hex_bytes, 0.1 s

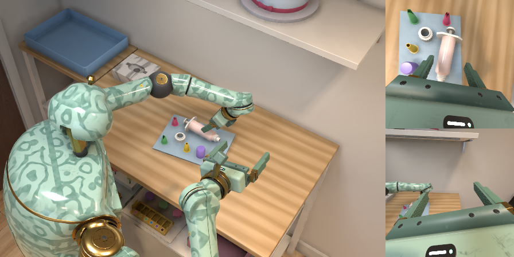R 155 882 728, 56 11 82, 81 -26 -52, 110. L 104 1265 1182, -46 83 31, 57 1 82, 74. Base. Camera 1345, 2 74 67, 100 -3 0

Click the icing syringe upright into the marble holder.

8008008008008008000008007D08A17F280380E53C800800800
